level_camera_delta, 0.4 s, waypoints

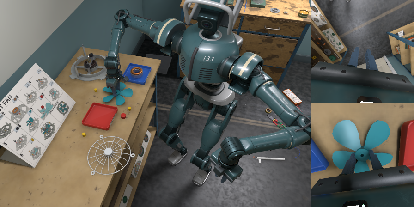R -243 1038 1011, 0 100 -1, -31 -1 -95, 39. L 237 916 426, 0 100 0, 59 0 -81, 20. Base. Camera 1065, -1 75 66, 100 2 0

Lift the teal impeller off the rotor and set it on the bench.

R500501500500500500515 L500500500 B500500500
